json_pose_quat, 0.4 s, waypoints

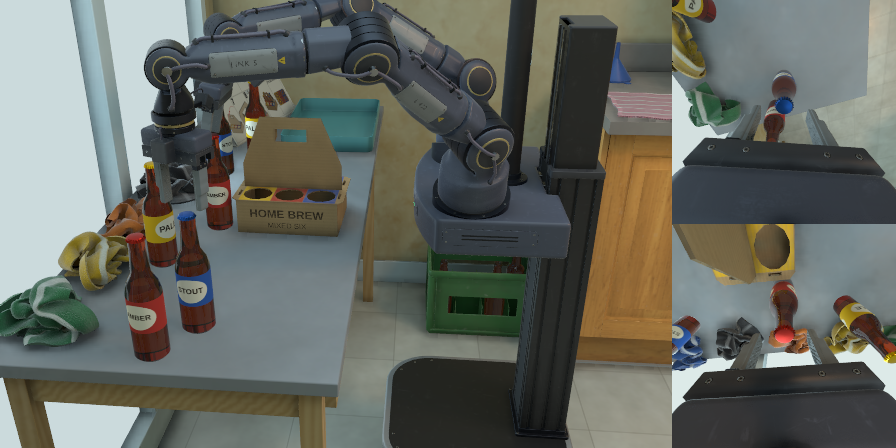R 635 57 231, 21 -1 -98, 2 100 0, 65. L 561 478 254, 0 0 -100, -93 37 0, 65. Base. Camera 177 1523 719, 11 -90 -43, -99 -12 -1
{"right": {"position": [0.635, 0.057, 0.231], "rotation": [0.108, 0.011, 0.994, -0.003], "gripper": 0.065}, "left": {"position": [0.561, 0.478, 0.254], "rotation": [0.001, 0.561, -0.828, -0.001], "gripper": 0.065}, "base": [0.000, 0.000, 0.000]}

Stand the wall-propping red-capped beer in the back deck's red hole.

{"right": {"position": [0.636, 0.058, 0.206], "rotation": [0.104, 0.011, 0.995, 0.000]}, "left": {"position": [0.561, 0.477, 0.254]}}
